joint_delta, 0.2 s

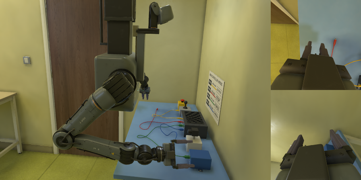R joints -50 0 -1 134 -8 8 61, 363 -196 201, 99 15 4, 10 -45 -89, 94. L joints -50 48 73 72 -69 -36 102, 77 858 118, 6 38 -92, 99 -15 0, 30. Torso joints 461. Base. Camera 210 -1043 720, -12 96 -27, 99 13 2

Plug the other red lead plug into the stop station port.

R498500500501500501500500 L499499501500500500499500 B551500500
